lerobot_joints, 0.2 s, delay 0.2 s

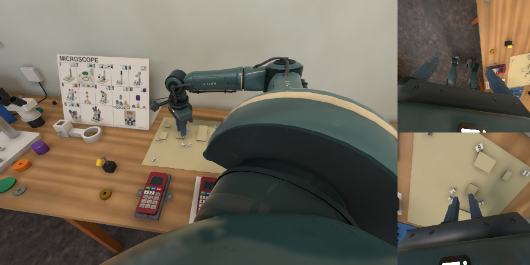R joints 57 80 -67 101 -97 81 -43, 400 -442 839, 0 0 -100, 90 -45 0, 23. L joints 121 24 -98 83 -63 98 -122, 471 96 1120, 0 0 -100, 0 -100 0, 110. Torso joints 353. Base. Head -57 43. Camera 74 -69 1286, 40 -61 -68, -84 -55 0
{"right_j1.pos": 57.1, "right_j2.pos": 79.6, "right_j3.pos": -67.4, "right_j4.pos": 101.2, "right_j5.pos": -97.2, "right_j6.pos": 81.5, "right_j7.pos": -42.6, "right_grip.pos": 21, "left_j1.pos": 121.1, "left_j2.pos": 24.3, "left_j3.pos": -98.4, "left_j4.pos": 82.7, "left_j5.pos": -62.6, "left_j6.pos": 98.2, "left_j7.pos": -121.7, "left_grip.pos": 100, "t1.pos": 353.2, "forward.pos": 0.0, "left.pos": 0.0, "turn_left.pos": 0.0, "pan.pos": -56.9, "tilt.pos": 43.0}

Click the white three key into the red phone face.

{"right_j1.pos": 55.9, "right_j2.pos": 77.8, "right_j3.pos": -67.3, "right_j4.pos": 87.6, "right_j5.pos": -96.5, "right_j6.pos": 79.0, "right_j7.pos": -63.6, "right_grip.pos": 21, "left_j1.pos": 121.1, "left_j2.pos": 24.3, "left_j3.pos": -98.4, "left_j4.pos": 82.7, "left_j5.pos": -62.6, "left_j6.pos": 98.2, "left_j7.pos": -121.7, "left_grip.pos": 100, "t1.pos": 353.2, "forward.pos": -0.1, "left.pos": 0.2, "turn_left.pos": 0.0, "pan.pos": -56.8, "tilt.pos": 43.0}
